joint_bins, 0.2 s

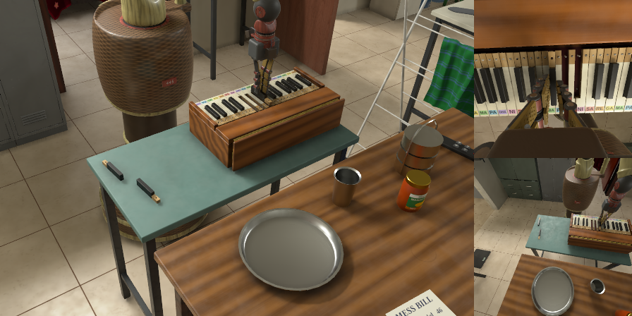R joints -20 15 39 95 0 31 21, 520 180 152, 1 0 -100, -1 -100 0, 11. Torso joints 255. Base. Camera 1565 -721 975, -61 47 -64, 59 81 4

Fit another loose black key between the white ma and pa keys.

128 129 129 127 128 126 128 0 128 128 128 128
